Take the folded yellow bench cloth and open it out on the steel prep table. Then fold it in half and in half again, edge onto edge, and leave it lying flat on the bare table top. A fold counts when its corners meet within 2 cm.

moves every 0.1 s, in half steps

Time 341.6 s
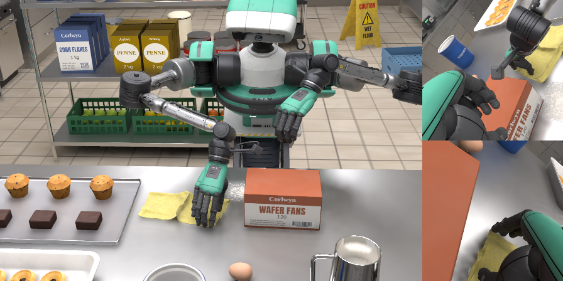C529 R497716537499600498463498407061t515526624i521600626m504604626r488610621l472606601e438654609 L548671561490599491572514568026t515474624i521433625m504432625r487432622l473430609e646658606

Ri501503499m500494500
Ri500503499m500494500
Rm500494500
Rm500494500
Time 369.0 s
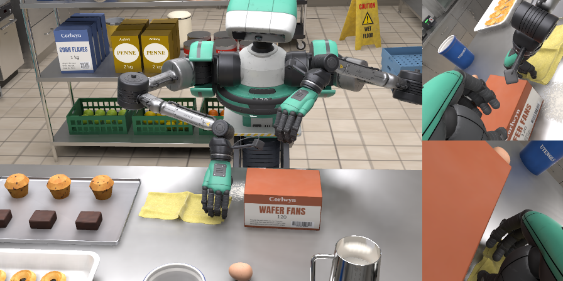C529 R502716539496600499487498401026t515523624i521570625m504557624r487571622l473573609e436655611 L548671561490599491572514568026t515474624i521433625m504432625r487432622l473430609e646658606

R500502498508500500500m501496499
Rm500496499
R500502500502500500500m500496498
hold
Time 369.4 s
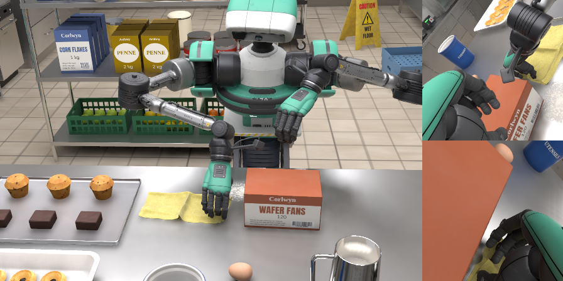C529 R502716539497600502487502401024t515523624i521570625m504552623r487571622l473573609e436655610 L548671561490599491572514568026t515474624i521433625m504432625r487432622l473430609e646658606

Rm500498499
hold
Rt499492500m500495497
Rt499490500
Rt499490500m500495497
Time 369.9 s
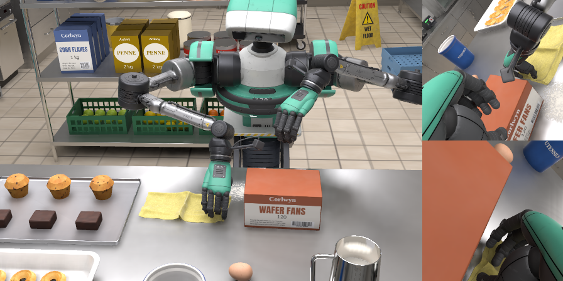C529 R502716539497600502487502401026t514518625i521570625m504547620r487571622l473573609e436655610 L548671561490599491572514568026t515474624i521433625m504432625r487432622l473430609e646658606

Rt499490499m500496497
Rt499492500
hold
Rm500499498
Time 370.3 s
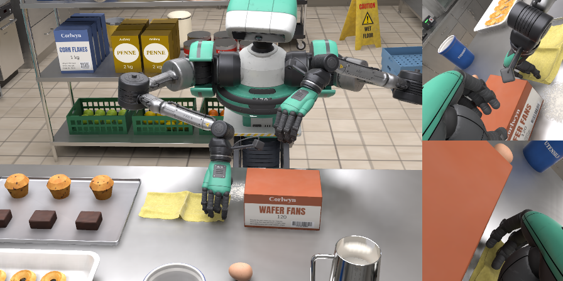C529 R502716539497600502487502401035t513507624i521570625m504543617r487571622l473573609e436655610 L548671561490599491572514568026t515474624i521433625m504432625r487432622l473430609e646658606

Rt500497500
Rm500499498
Rt500497500m501499498
hold
Rm500499498
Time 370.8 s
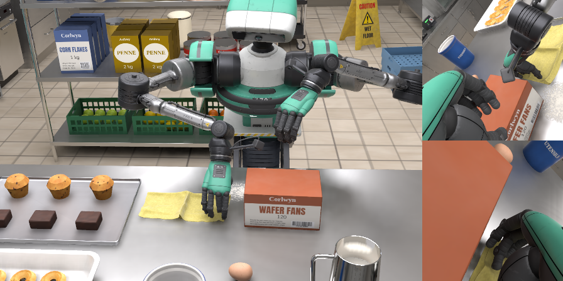C529 R502716539497600502487502401037t513504624i521570625m505541613r487571622l473573609e436655610 L548671561490599491572514568026t515474624i521433625m504432625r487432622l473430609e646658606

Rt499499500m500499498
Rt499498500
Rt499499501m500500499
Rm500499498
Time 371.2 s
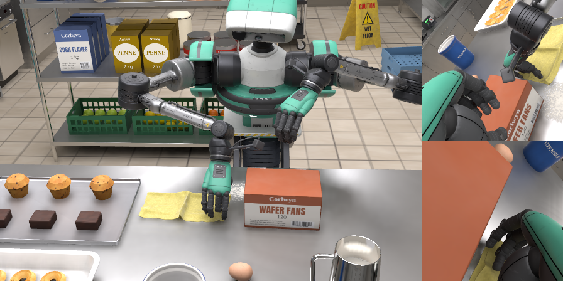C529 R502716539497600502487502401039t512502625i521570625m505541612r487571622l473573609e436655610 L548671561490599491572514568026t515474624i521433625m504432625r487432622l473430609e646658606

Rt500498500
Rt499496499
Rt499495499
hold
